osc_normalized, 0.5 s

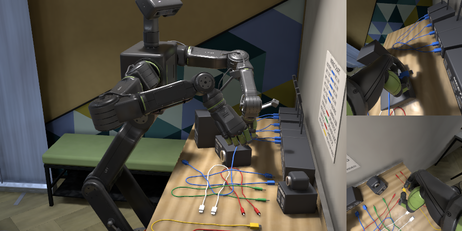R 420 -395 288, 29 47 -83, 59 -77 -23, 5, tips 18 32 106, 18 62 107, 7 43 74, -10 41 66, -21 39 59. L 439 56 109, 16 9 -98, 39 -92 -2, 5, tips 18 -32 107, 18 -59 109, 6 -45 63, -10 -43 56, -22 -42 51. Base. Camera 453 -1556 794, -20 92 -35, 98 21 0

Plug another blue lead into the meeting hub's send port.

[0.000, 0.000, 0.000, 0.000, 0.000, 0.000, 0.90, 0.000, 0.000, 0.000, 0.000, 0.000, 0.000, 0.000, 0.000, 0.000, 0.000, 0.000, 0.000, 0.000, 0.000, 0.000, 0.274, 0.306, -0.352, 0.063, -0.335, -0.548, 1.00, 0.008, -0.046, -0.030, 0.011, 0.045, -0.035, 0.000, 0.000, 0.000, 0.000, 0.000, 0.000, 0.000, 0.000, 0.000, 0.000, 0.000, 0.000]
